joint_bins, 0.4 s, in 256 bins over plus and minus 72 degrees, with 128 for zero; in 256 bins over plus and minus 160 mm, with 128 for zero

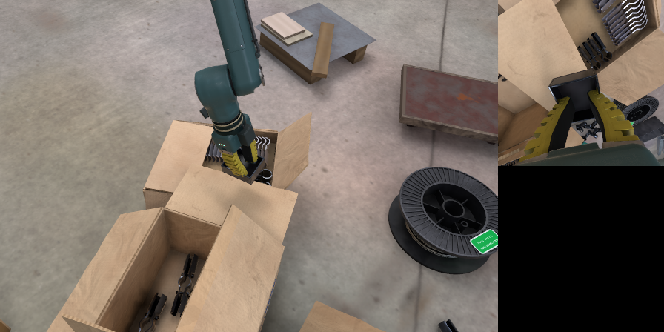R joints -76 -29 44 20 33 -26 -55, 33 146 288, -18 26 -95, -97 -23 12, 24. Torso joints 109. Base. Camera 502 552 1030, -49 -41 -77, -69 72 6

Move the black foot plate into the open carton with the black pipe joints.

128 128 128 128 128 128 128 133 128 142 128 128
